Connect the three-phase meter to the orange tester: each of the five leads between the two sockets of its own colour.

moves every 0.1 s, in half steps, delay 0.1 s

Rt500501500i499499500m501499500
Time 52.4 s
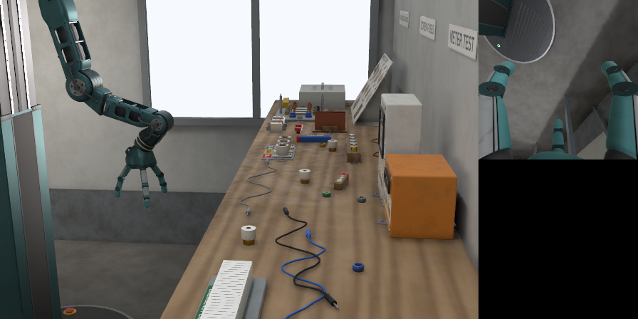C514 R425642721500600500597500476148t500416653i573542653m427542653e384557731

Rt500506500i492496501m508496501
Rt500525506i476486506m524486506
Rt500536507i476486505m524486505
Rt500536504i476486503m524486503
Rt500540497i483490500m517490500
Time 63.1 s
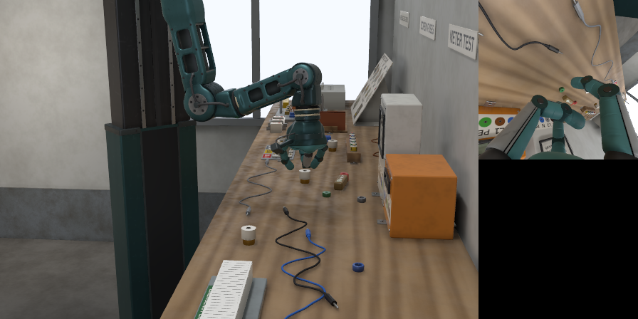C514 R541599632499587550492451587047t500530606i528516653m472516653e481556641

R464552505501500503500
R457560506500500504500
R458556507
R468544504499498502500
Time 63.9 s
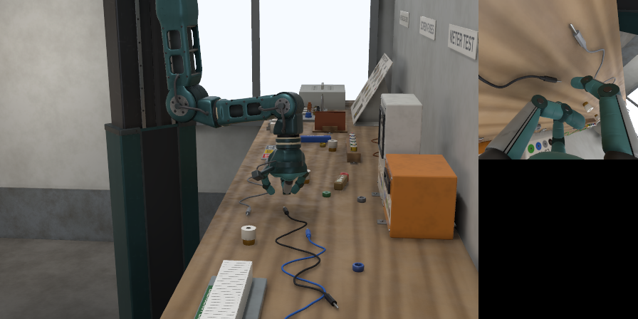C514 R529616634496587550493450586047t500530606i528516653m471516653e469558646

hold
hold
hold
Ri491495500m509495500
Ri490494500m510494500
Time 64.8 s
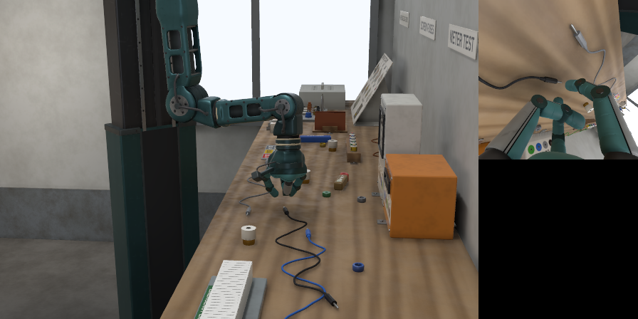C514 R529616634496587550493450586033t500530606i519511653m481511653e469558646

hold
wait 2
R502512501
R506524500
R510532502
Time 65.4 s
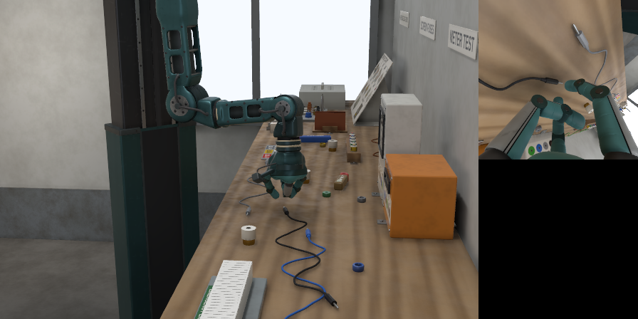C514 R529618634496587550493450586032t500530606i519511652m481511652e469558646

R512538503
R508538501
R504532500
R500524500
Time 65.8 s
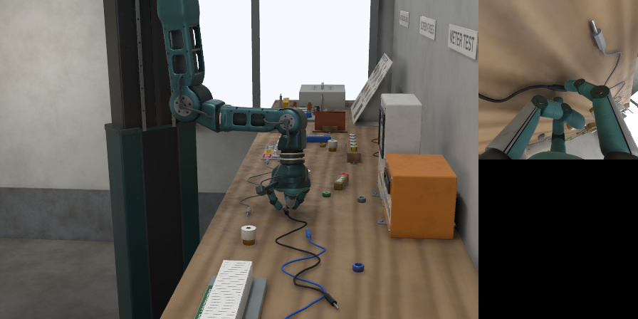C514 R531626634495587550493450586032t500530606i518511652m481511652e471558645

R500516500
Rm499501501
hold
Ri499499501m498501502
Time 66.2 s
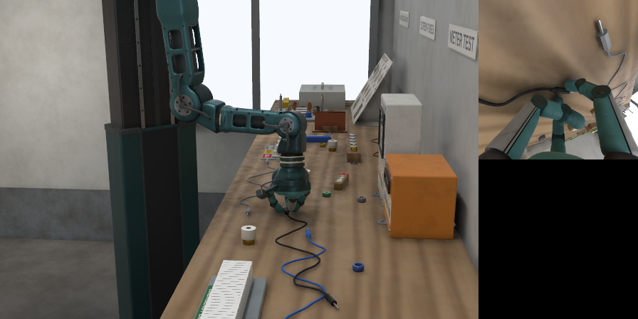C514 R531627634496586550492449586032t500530606i519511652m482511652e473557644

Ri499499502
Rm497502503
Ri498499502
hold
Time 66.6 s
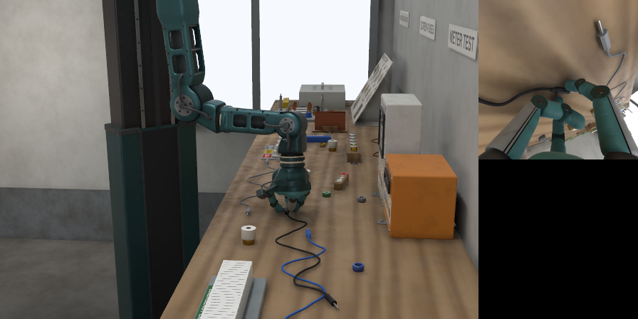C514 R531626634496586551492449586032t500530606i519511653m482510653e473557644

hold
R496510499
R495504496
R496502494i500500499m500500499
R496500494i501501497m502499497
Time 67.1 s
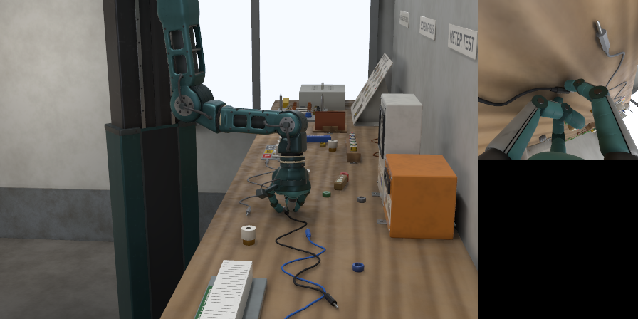C514 R531626634496586550493449586033t500530606i518511654m480511654e472558644

Ri502501496m503499496
Ri501501498m501500499
Ri500500501
Rm499501502
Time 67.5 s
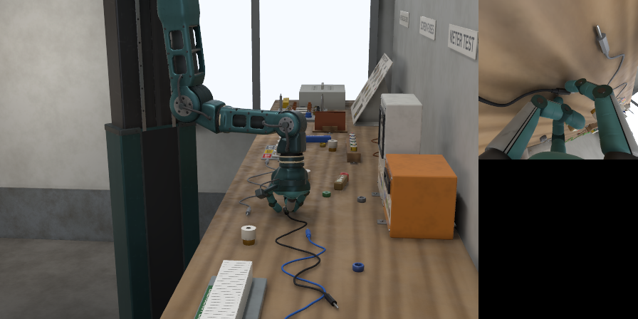C514 R531626633496587550493450586032t500530606i519511650m482510651e472558645

Ri490494501m509495501
Ri480489489m520488488
Ri480488488m520488488
Ri481489486m519489486
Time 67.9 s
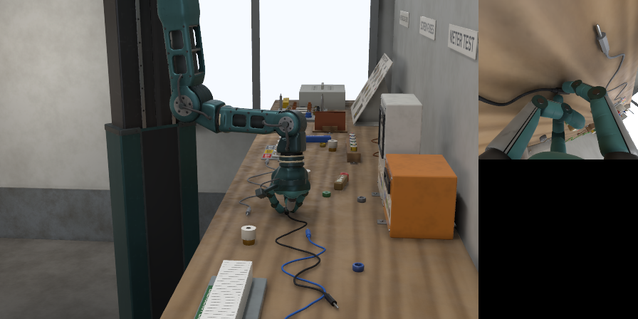C514 R531626633496587550493450586020t500530606i511506650m489506651e472558645

Ri481489486m519489486
hold
hold
Rt500500499
hold
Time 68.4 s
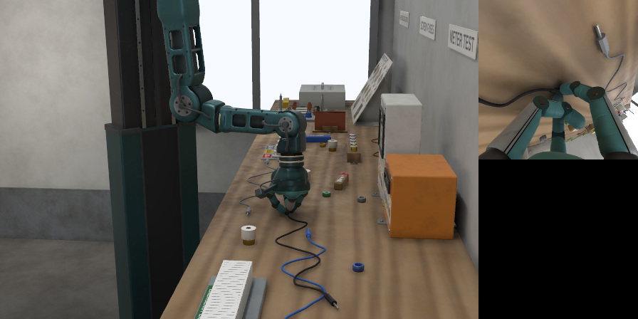C514 R531626633496587550493450586020t500530606i511506649m490506650e472558645

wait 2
R500488500
R500476500
R499464502
R499456502
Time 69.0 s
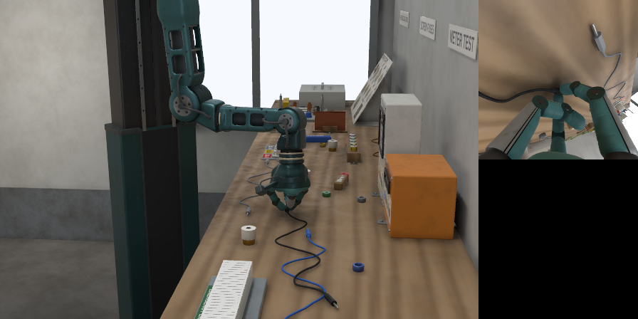C514 R531624633496587550493450586020t500530605i511506649m490506650e471558645

R500458500
R500470500
R500484500
hold
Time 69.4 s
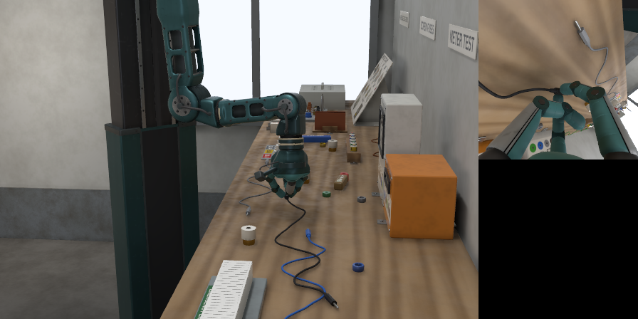C514 R531615633496587550493450586019t500530606i511506649m490506650e471558645

hold
hold
R496490520500508500500
R493476545501518498500
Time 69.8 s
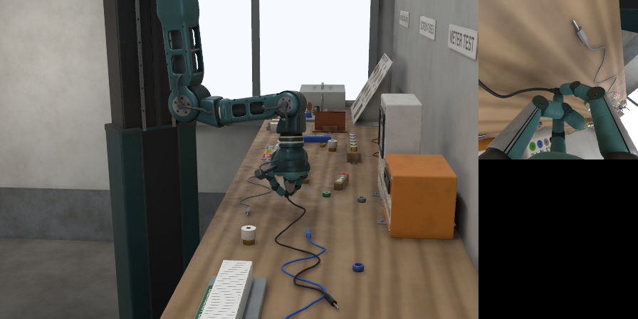C514 R531614634496587550493450586019t500530605i511506649m490506650e471558645

R490466567500524494500
R489460582500530489500
R489462582500530483500
R494466575504528478500
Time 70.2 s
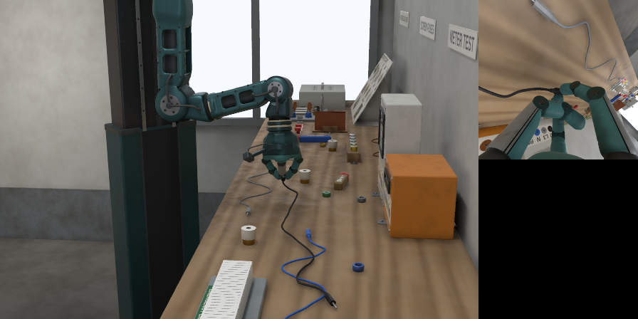C514 R529607649511587548507451587019t500530606i511506649m490506650e461558648

R497470572510526476500
R501472574513526477500
R503474574518526481500
R507476574522526483500
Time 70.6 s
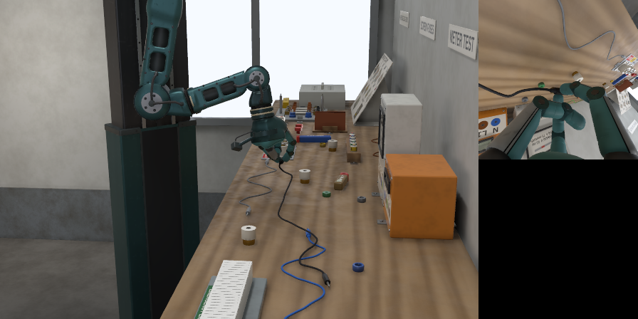C514 R529600665535580549515443581019t500530605i511506649m490506650e448556646

R513480576523526486500
R518480578525526491500
R523482578527526496500
R528484580526526500500
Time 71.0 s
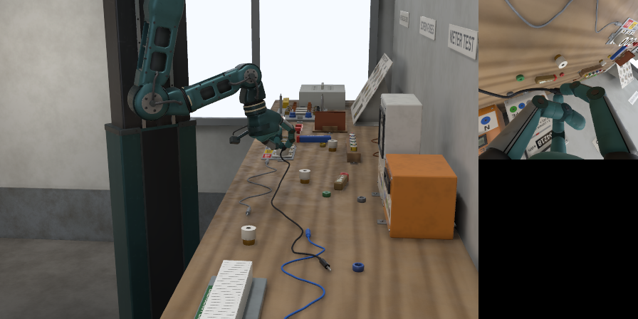C514 R532595682552567553524429566019t500530605i511506649m490506650e446555639

R536486583524526505500
R543488586522526509500
R550490585519528512500
R558494581516530515500
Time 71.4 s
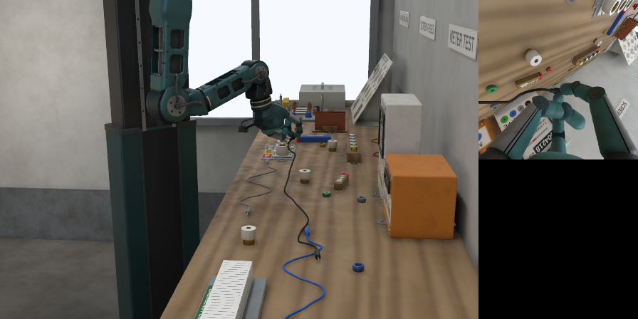C514 R541592701560560552539420546019t500530605i511506649m490506650e458557641

R565498574510530517500
R572504563503530519500
R575508545498528521500
R576514530493526523500
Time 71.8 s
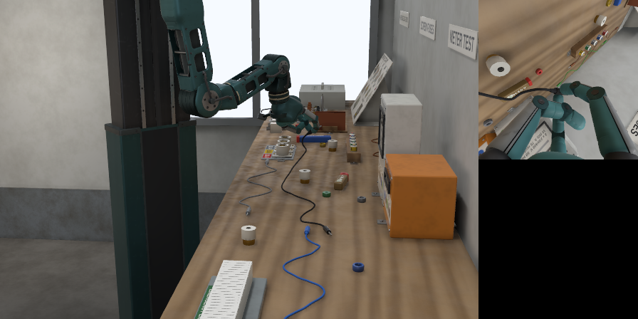C514 R556592716563565541558424531019t500530605i511506649m490506650e477557655

R574518510490526524500
R569520493489526522500
R563520471487526521500
R554522451488528519500
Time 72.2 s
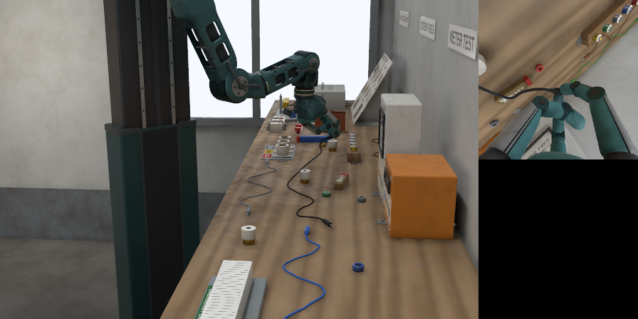C514 R571597716558578524575438522019t500530606i511506649m490506650e496550668

R542522433491530516500
R533522418495532513500
R524518408496534509500
R514516406496534505500
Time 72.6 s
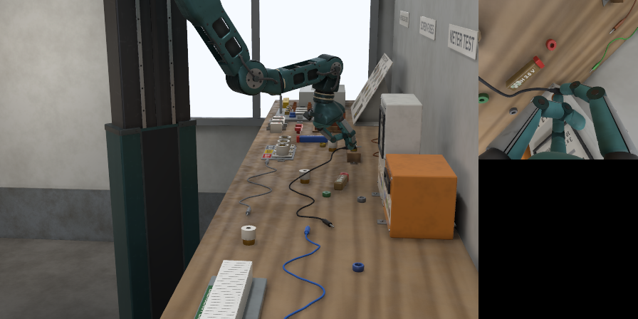C514 R580602700551586506585448507019t500530605i511506649m490506650e506545668

R507514419497530503500
R503510439499522502500
R500506461500514500500
R500504478498510499500
